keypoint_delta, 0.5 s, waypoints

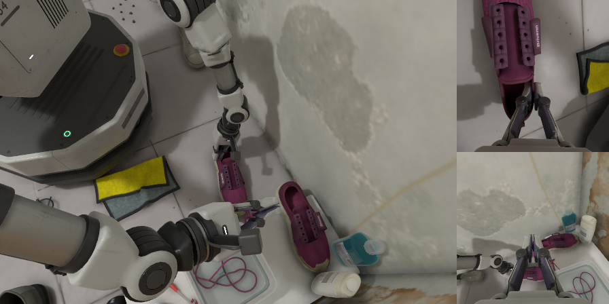R 93 469 108, 81 42 41, 27 36 -89, 2. L 13 886 377, -21 94 -26, -95 -26 -17, 4. Camera 947, 5 91 40, 100 -5 0

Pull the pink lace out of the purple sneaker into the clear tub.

R500500500501502496499499504 L500502501503501499495499498
